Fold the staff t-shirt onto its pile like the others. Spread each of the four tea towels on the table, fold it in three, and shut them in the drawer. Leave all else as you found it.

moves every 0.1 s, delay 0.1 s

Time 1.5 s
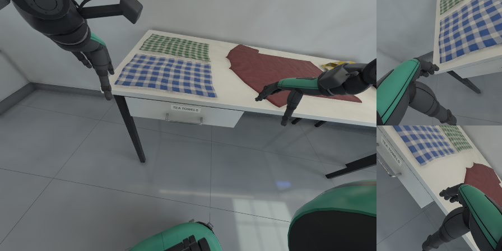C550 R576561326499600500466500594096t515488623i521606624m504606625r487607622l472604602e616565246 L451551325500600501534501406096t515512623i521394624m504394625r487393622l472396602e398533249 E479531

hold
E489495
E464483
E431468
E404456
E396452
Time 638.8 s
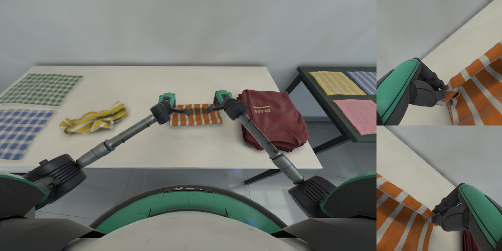C557 R536628365496592539491461592000t515538625i522550626m503552626r487547622l472549609e583594249 L478628361502592539496539408000t514462625i521451625m502451625r488454621l472451609e412587262 E500554

R500518485507500501500 L501518485507500500500e497507484
R500518488506500500500 L500516488506500500500
R500514492504500500500 L500512492504500500500
R500509496503500500500 L500508496503500500500
hold
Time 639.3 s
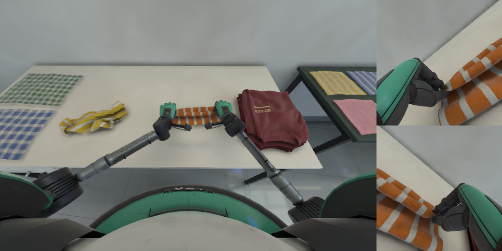C557 R536635359495588547491452587000t515538625i522550626m503552626r487547622l472549609e579597240 L479634356502588548496548412000t514462625i521451625m502451625r488454621l472451609e412590256 E500554

R500502499 L500502500
hold
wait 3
R501499500
R501498500
hold
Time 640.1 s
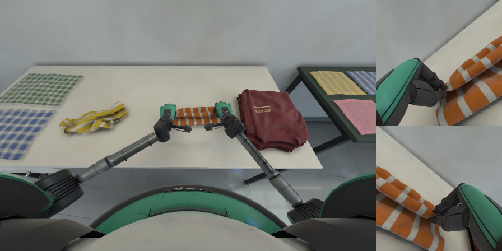C557 R537636359495588548491452587000t515538625i522550626m503552626r487547622l472549609e579597239 L479635356502588548496548412000t514462625i521451625m502451625r488454621l472451609e412590256 E500554

hold
hold
R500502499496500500500 L500501499496500500500
R500504499492500499500 L501503498491500500500
R501504499489500499500 L501504498489500500500
R501504499490500499500 L501505497490500501500
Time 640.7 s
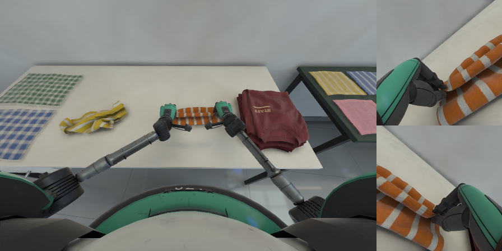C557 R536637359496591541491458590000t515538625i522550626m503552626r487547622l472549609e582595243 L479636356502591541496541409000t514462625i521451625m502451625r488454621l472451609e412589258 E500554

R501503499493500499500 L500503498494500501500
R500501499 L500501499497500500500
hold
hold
Rt505539480i497480490r500501500 Lr500499500
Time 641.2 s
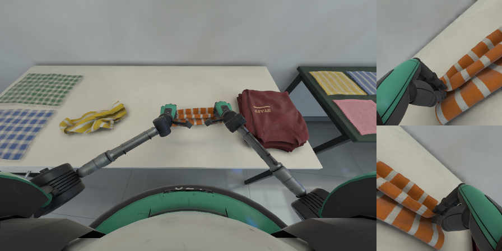C557 R537638358497594534490466594000t515538625i522551626m503552626r487547622l472549609e583595245 L479637355502594534496534406000t514462625i521451625m502451625r488454621l472451609e412589259 E500554

Rt503526488i498489495m501497497r499507501l498506502 Lt504475488i499511495m502503497r499493501l498494501
Rt501501498i499508500m501511500r499518501l498517502 Lt502499497i500490501m502487500r498485502l498483501
Rt500481500i499521500m501521501r499525500l500523501 Lt501517500i500479501m500478501r500478501l499477501
Rt500477500i500520500m501516499r500521500 Lt501523501i499476499m501482500r500477500l502479499
Rt500479500i500517499m501513499r501510499 Lt500520501m501486500r501486499l502489499
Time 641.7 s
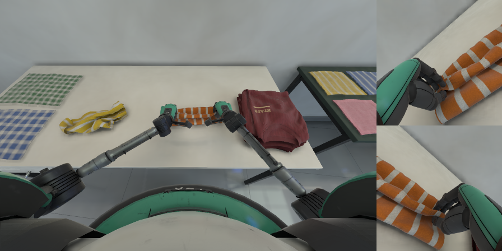C557 R537638358497594534490466594028t515526625i521568626m504570626r486571623l471570611e583595245 L479637355502594534496534406026t515474624i521432626m503432626r487431623l471429610e412589259 E500554

Rt500492499i500506499m500505499r501504499l502506499 Lt500508500i500493499l501494499
Rt500499499 Lt500501500
Rt500501500l501503499
hold
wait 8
R500498501499500500500 L500497501498501500500
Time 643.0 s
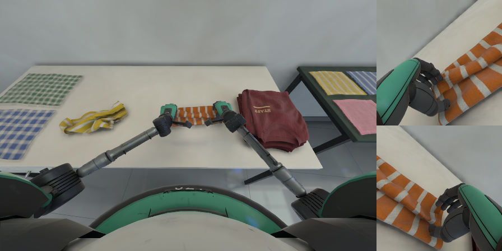C557 R537638358497594534490466594040t515519624i521575625m504574625r487574622l473577609e583595245 L479637355502594534496534406040t515481625i521425625m504426625r487425622l472423609e412589259 E500554

R499496502496499500500 L501495502496501501500
R498492505492498499500e508491520 L501491504493502501500
R497490508489497497500 L502489505489503502500
R497488510486497497500 L502488507485504502500
R497489510483496497500 L503489508483504503500
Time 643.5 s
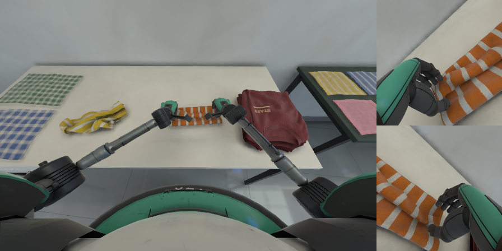C557 R536635360498597523487477597040t515519624i521575625m504574625r487575622l473577609e585592252 L479634356501597522492522403040t515481625i521425625m504425625r487425622l472423609e412587264 E500554

R496490510482495497500 L504490509483504503500
R496491510483495496500 L504491509483504503500
R496494509483496496500 L504493509482504502500
R496495508483496496500 L504495509482505502500
R496497508483496497500 L503497510483505502500
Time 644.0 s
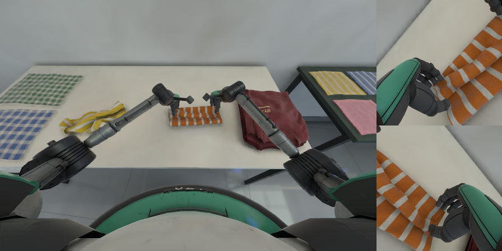C557 R534631364505599489478512597040t515519624i521575625m504574625r487575622l473577609e579584272 L481630359496599488483488402040t515481625i521425625m504425625r487425622l472423609e420579279 E500554

R496498508483496497500 L503498510483505503500
R496499507483496497500 L503499510483504503500
R496500506484496497500 L504500510484504502500
R496504505490497498500 L503504510490502501500
R495509503496498499500 L503509510496501501500
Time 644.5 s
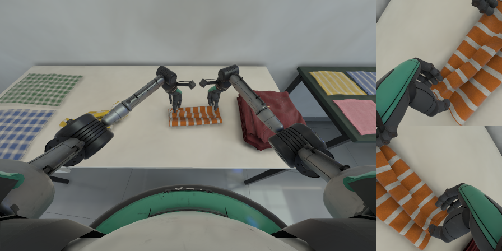C557 R532631366511592463473538588040t515519624i521575625m504574625r487575622l473577609e569576286 L483630364491592463477461411040t515481625i521425625m504425625r487425622l472423609e433571290 E500554

R497515501 L501514508
R498517500 L501516506
R499516498 L500515501
R499513495 L501512496
R500508490 L500507491
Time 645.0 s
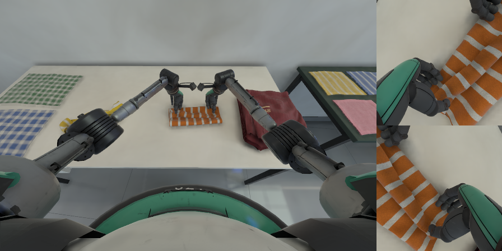C557 R530638366511592463472539588040t515519624i521575625m504574625r487575622l473577609e566576286 L483636366490592462477461411040t515481625i521425625m504425625r487425622l472423609e438571291 E500554

R501503486 L500502488e488505495
R501500483 L500500485
R500500482 L500499485
R500500486m500500501 L500499488
R500500491 L500499492
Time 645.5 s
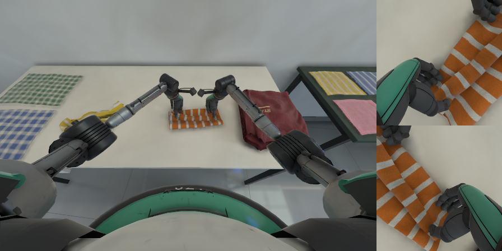C557 R531639359511592463472538588040t515519624i521575625m504574625r487575622l473577609e570580281 L483637360490592463478461411040t515481625i521425625m504425625r487425622l472423609e433574288 E500554

R501499496
L500500499
hold
hold
hold
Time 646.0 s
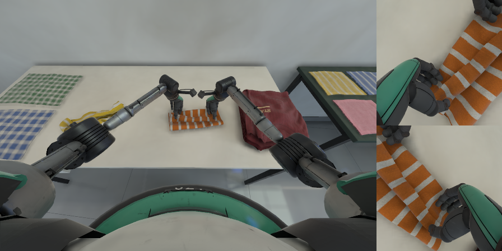C557 R531639357511592463472539588040t515519624i521575625m504574626r487575622l473577609e572582279 L483637358490592462478461411040t515481625i521425625m504425625r487425622l472423609e431575287 E500554

R499494500502500500500t500501500i500499500m500498499r500499500l500499500 L500495500502500499500t500498500m500501500r500502500l500501500
R499490501504500501500t500505500i500495500m500494499r500495500l500495500 L500490501504500499500t500494500i500504500m500505500r500506500l500504500
R499488501505500502500 L500488501505500499500
R499489501505500502500t500504500i500495500m500495500r500495500l500495500 L501489501505500498500t500495500i500504500m500505500r500506500l500505500
R499490501505500502500t500504500i500496500m500496500r500495500l500495500 L500491502506500498500t500495500i500504500m500505500r500506500l500505500
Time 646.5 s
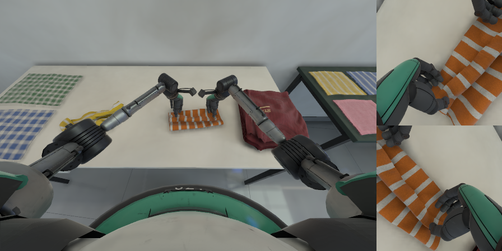C557 R530635358509595469472532590030t515524624i521570625m504568625r487570622l473572609e574582277 L484633359492594468477467408030t515475625i521429625m504430625r487431622l472427609e428575286 E500554

R499492501505500501500i500496500m500496500r500495500l500495500 L501493502506500498500t500496500i500504500m500505500r500506500l500505500
R499495502506500501500t500504500i500495500m500496500r500495500l500495500 L500495502505500499500t500495500i500504500m500505500r500506500l500505500
R499497502506500502500t500504500i500495500m500496500r500495500l500495500 L501497502505500499500t500495500i500504500m500505500r500506500l500505500
R499499502505500502500t500504500i500495500m500496500r500495500l500495500 L501499502505500499500i500504500m500505500r500506499l500506500
R498499502505500502500t500504500i500495500m500496500r500495500l500495500 L501500502506500498500t500495500i500504500m500505500l500506500
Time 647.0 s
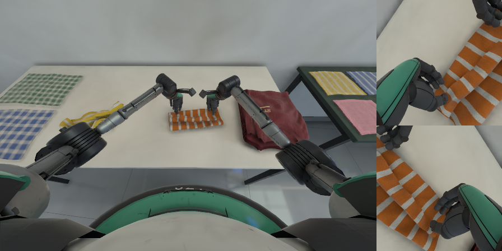C557 R530633359507597478471523593018t515529624i521562625m504562625r487562622l472564609e577584274 L484631360494597477476477406016t515468625i521436625m504438625r487441622l472435609e425577284 E500554

R498500502505500502500t500504500i500495500m500496500r500495500l500495500 L500500502506500498500t500495500i500504500m500505500r500502500l500506500
R498500502505500502500t500504500i500495500m500496500 L501500502505500499500i500504500
R499501502505500501500t500504500i500497500m500497500e506501495 L501501502505500499500i500505500
R499502502506500501500t499504500m500498500 L502502502505500499500i500505500
R498503502506500502500t500503499i500498499 L501504502506500498500t500495498i500501499m500502499
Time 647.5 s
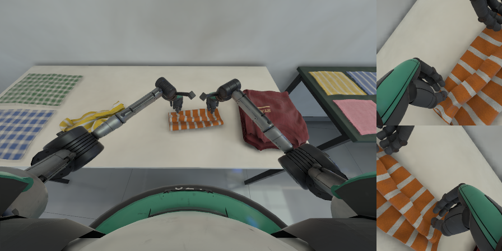C557 R529633361504599487471513595007t515535624i521556625m504557625r487557622l472559609e579585272 L485632362497599487476486404005t516463625i521442625m504443625r487443622l472441609e423578281 E500554

R497503502505500502500t501510497i500494498m500497499 L501504503505500498500t499499500i500501500m500501500
R499502501503500501500t500501500i500499500m501500500 L500503502503500499500
Rt500506498i500498499m500499499
R500500500t501510496i500495498m500498499 Lt500501500i500501500m500499500
Rt499497501i500503501m500501501
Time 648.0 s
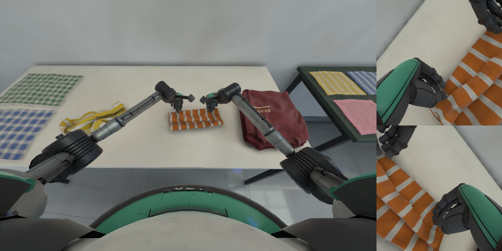C557 R528634362502600492470508595000t515542622i521553624m504555624r487557622l472559609e579586270 L485633363498600492475491403004t515462625i521443625m504444625r487443622l472441609e422579280 E500554

hold
R500501500 L500501499
R500503500t500498501 L500503500
R500507500 L500507500
R500509500 L500509500
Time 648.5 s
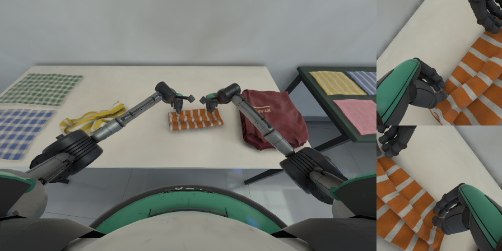C557 R528635362502600492470508595004t515537624i521556625m504557626r487557622l472559609e579586270 L485634363498600492475491403004t515463624i521444625m504443625r487443622l472441609e422579280 E500554

R500511500 L500510499
R500511500 L500510500501500500500
R500512500 L500511500
R500511499 L500510500
R500508500 L500507499
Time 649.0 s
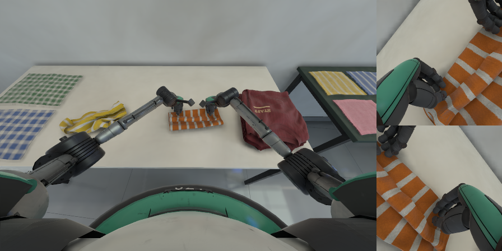C557 R528641362503600492470508595004t515537624i521556625m504557626r487557622l472559609e578586270 L485639363498600492475492403004t515463624i521444625m504443625r487443622l472441609e424580279 E500554

R500505500 L500505499
hold
hold
Rm499500500 L499502500
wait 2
R500502500
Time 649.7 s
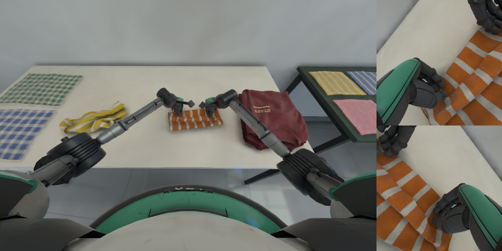C557 R528642362502600493470508595004t515537624i521556625m504556625r487557622l472559609e577587270 L485641363498600493475492403003t515463624i521444625m504444625r487443622l472441609e424581279 E500554

Lm500500501
Li500499501
hold
Rm501501500
Ri501502501 Li500498500
Rt500492500
Rt498481500
Rt496470501 Lm500499500
R500503499t495470500
Rt496473498
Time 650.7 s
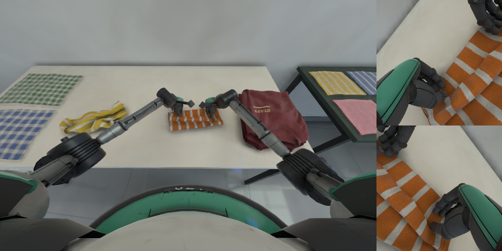C557 R528642362502600493470508595026t512515625i521555625m504556625r487557622l472559609e577587270 L485641363498600493475492403004t515463624i521444625m504444625r487443622l472441609e424581279 E500554

Rt497478496
Rt497481495
Rt497482494 Li500498501
Rt498485494
hold
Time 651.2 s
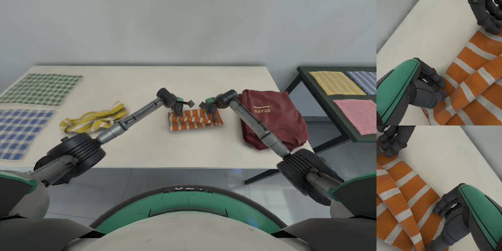C557 R528642362502600493470508595057t507484620i521555625m504556625r487557622l472559609e577587270 L485641363498600493475492403004t515463624i521444625m504444625r487443622l472441609e424581279 E500554

hold
Lt499508500
Lt498519500
Lt496530501
Rt500498499 Lt495531500
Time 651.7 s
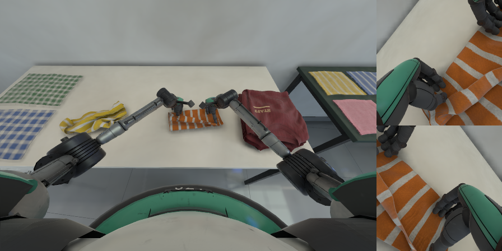C557 R528642362502600493470508595066t506475617i521555625m504556625r487557622l472559609e577587270 L485640363498600493475492403016t514475625i521444625m504444625r487443622l472441609e424581279 E500554

Lt495527498
Lt496522496
Lt497519495
Lt498517494
Lt498515493
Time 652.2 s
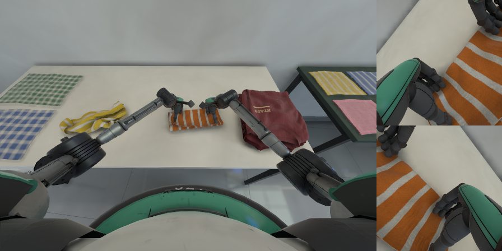C557 R528642362502600493470508595065t506475617i521555625m504556625r487557622l472559609e577587270 L485640363498600493475492403055t507514621i521444625m504444625r487443622l472441609e424581279 E500554

hold
hold
hold
Lt500501500
hold
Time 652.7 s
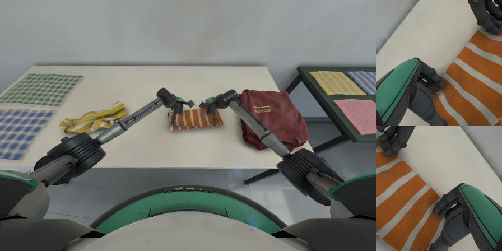C557 R528642362502600493470508595066t506475617i521555625m504556625r487557622l472559609e577587270 L485640363498600493475492403067t505526615i521444625m504444625r487443622l472441609e424581279 E500554

R500502499
R500501499501500501500 L500501499501500500500
R500499498503500501500 L500499498503500499500
R500495495507500502500 L499496496507500498500
R500491492511500503500 L499492493511500498500
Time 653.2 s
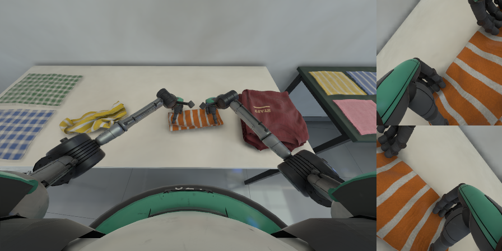C557 R528642362501600495470506595066t506475617i521556626m504556625r487557622l472559609e578587268 L485640363499600494475494403068t506526616i521443626m504443625r487443622l472441609e423581278 E500554

R500491488512500504500 L499492488512500497500
R501494485511500504500 L499494483511500497500e481506480
R502498482507500502500 L498498479508500498500e482505481
R502499480504500501500 L497499477504500499500
R503494482 L496495479
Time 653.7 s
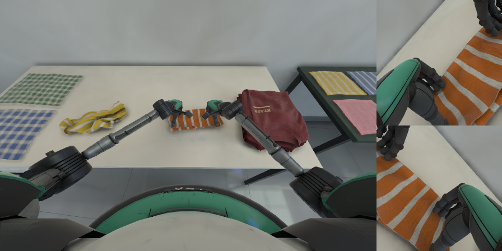C557 R529639355496599513471487595067t506475616i522557626m504557625r487557622l472559609e586591255 L485637355503599513475513404069t506526616i521442626m504443626r487443622l472441609e413585267 E500554

R503488484 L494488484
R504481487 L492482488
R505477489 L490478490
R506477493 L488479491499499500500
R506480497499501500500 L487481493499498500500
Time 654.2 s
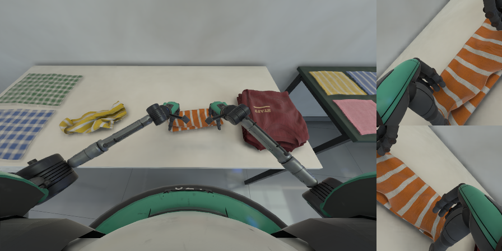C557 R531632349496599514471486595067t506475616i522557626m504557625r487557622l472559609e590589250 L481631348503599513476514404069t506526616i521442626m504443626r487443622l472441609e407584264 E500554

R506482499499502500500 L487484494499497500500
R507483500499502500500 L486484494499497500500
R508484500499502500500 L484484494499496501500
R508484500498503500500 L483485494499496501500
R508485500 L481486495499496500500
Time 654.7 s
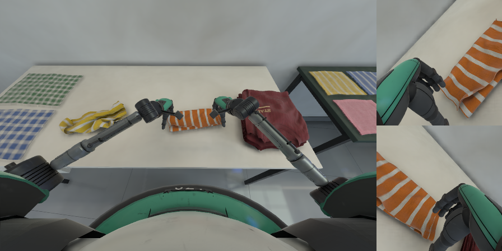C557 R534622348496599513474487596067t506475616i522557626m504557625r487557622l472559609e593587251 L474622345503599512480513403069t506526616i521442626m504443626r487443622l472441609e401580261 E500554

R509486500499502499500 L480486496499497500500
R510487500499502499500 L479487496499497500500e484487496
R510487500499503500500 L478488497499496501500
R510489500499503500500 L478489498499496500500
R509491500 L481491499499497500500
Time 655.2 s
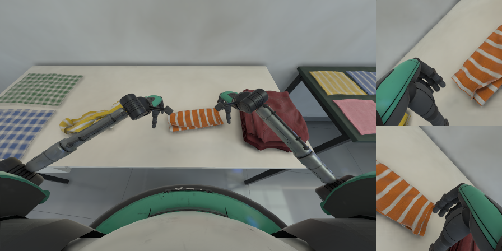C557 R539615348497599511479489597067t506474616i522557626m504557625r487557622l472559609e596585252 L463615343501599511488511401069t506526616i521442626m504443626r487443622l472441609e392574258 E500554

R507494500 L485494499499498500500
R504496500500501500500 L490496500
R502498500
L499499500
hold
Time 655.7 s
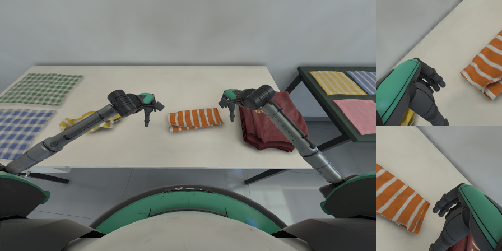C557 R542612348498599510480490598068t506474616i522557626m504557625r487557622l472559609e597584252 L457612342501599510490510401068t506526616i521442626m504443626r487443622l472441609e390572256 E500554

hold
B500501500
B500506500
B499512500
B499520500
B499527500
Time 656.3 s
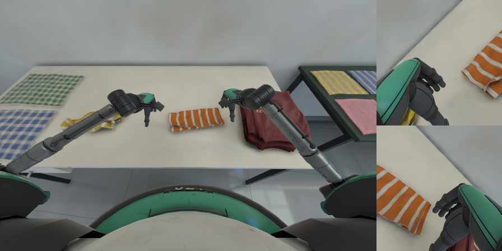C557 R542613348497599510480490598068t506474616i522557626m504557625r487557622l472559609e596584252 L457612342501599510490510401068t506526616i521442626m504443626r487443622l472441609e389572256 E500554

B499534500
B498540500
B497545500
B497550499
B497554499
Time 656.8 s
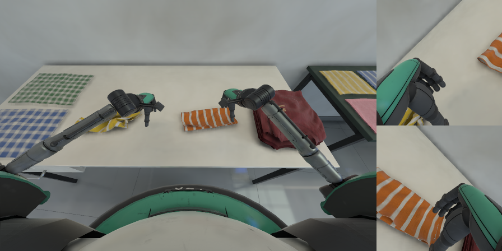C557 R542613348498599510480490598068t506474616i522557626m504557625r487557622l472559609e599584252 L457612342501599510490510401068t506526616i521442626m504443626r487443622l472441609e392572256 E500554

B497557500
B497560500
B497561500
B497562499
B497561500
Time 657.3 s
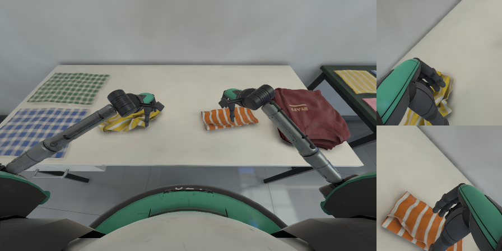C557 R542612348498599510480490598068t506474616i522557626m504557625r487557622l472559609e597584252 L457612342501599510490510401069t506526616i521442626m504443626r487443622l472441609e390572256 E500554

B497560500
B497558500
B497555499
B497552499
B497547500
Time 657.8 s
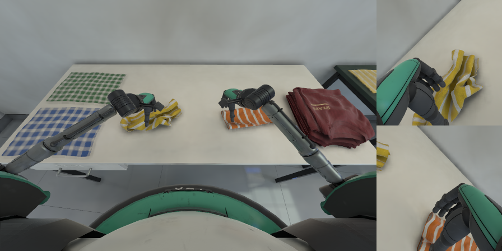C557 R542612348498599510480490598068t506474616i522557626m504557625r487557622l472559609e598584252 L457612342501599510490510401069t506526616i521442626m504443626r487443622l472441609e390572256 E500554

B498542500
B498535500
B499529500
B499522500
B499516500
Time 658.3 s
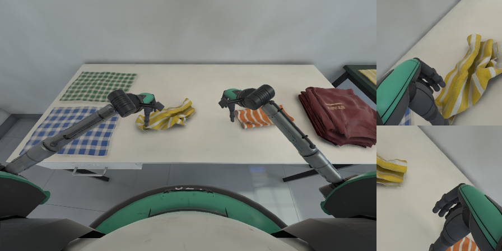C557 R542612348498599510480490597068t506474616i522557626m504557625r487557622l472559609e598584252 L457612342501599510490510401069t506526616i521442626m504443626r487443622l472441609e390572256 E500554

B499508500
hold
hold
hold
hold
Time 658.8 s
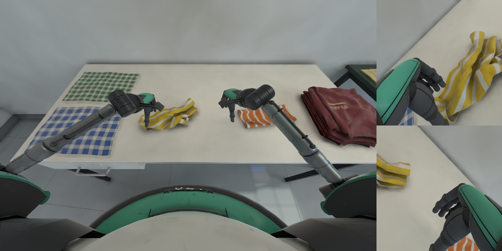C557 R542612348498599510480490598068t506474616i522557626m504557625r487557622l472559609e597584252 L457612342501599510490510401069t506526616i521442626m504443626r487443622l472441609e389572256 E500554

hold
hold
hold
hold
R497501500t509517508i499514499m500515500r500515500l500515500 L498500500t509483508i500487499m500485499r500485500l500485500
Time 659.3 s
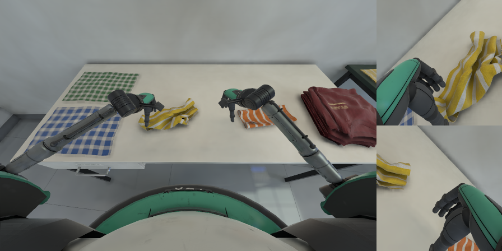C557 R542612348498599510480490597068t506474616i522557626m504557625r487557622l472559609e597584252 L457612342501599510490510401069t506526616i521442626m504443626r487443622l472441609e390572256 E500554

R492501499t509522508 L495501500t509477509m500485500
R485503499499499500500t507522506 L490502500t508477507
R478504499499498500500t502514502 L486503500499500500500t503485502
R472507498499498499500t500512500 L482504501t501487500
R469507498499498499500t500513500 L480504501499500500500t500489500
